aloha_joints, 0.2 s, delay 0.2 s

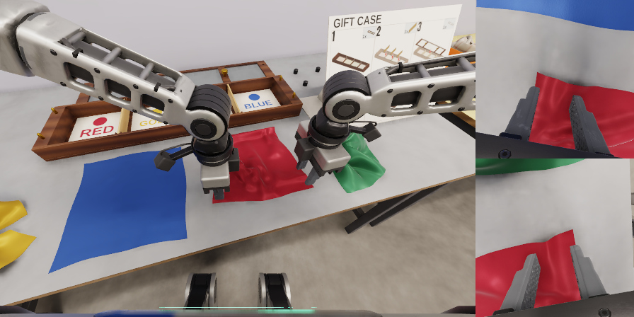R joints 103 44 -117 120 89 -70 -31, 366 -164 36, 0 0 -100, -97 -25 0, 36. L joints 105 19 -117 118 93 -65 11, 329 43 35, 0 1 -100, 99 10 0, 35. Torso joints 327. Base. Head 0 52. Camera 115 0 413, 61 0 -79, 0 -100 0
[1.839, 0.333, -2.040, 2.059, 1.627, -1.128, 0.187, 0.32, 1.804, 0.776, -2.045, 2.103, 1.559, -1.224, -0.537, 0.33, 0.327, 0.000, 0.000, 0.000, 0.000, 0.909]

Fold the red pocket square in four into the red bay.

[1.790, 0.319, -2.075, 2.037, 1.566, -1.098, 0.200, 0.32, 1.763, 0.759, -2.083, 2.080, 1.503, -1.173, -0.531, 0.33, 0.328, 0.000, 0.000, 0.000, 0.003, 0.908]
